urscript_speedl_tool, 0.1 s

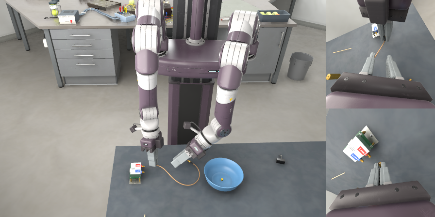R -34 826 759, 7 96 -25, 41 20 89, 7. L 57 802 741, -73 66 -18, 21 46 86, 34. Base. Camera 873, 0 59 81, 100 -1 0

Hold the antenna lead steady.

speedl(in_tool([0.000, 0.000, 0.000, 0.00, 0.00, 0.00]), a=5) # right
rq_move(242) # right
speedl(in_tool([0.002, -0.014, 0.053, -0.05, 0.00, 0.14]), a=5) # left
rq_move(172) # left
set_base([0.000, 0.000, 0.00])
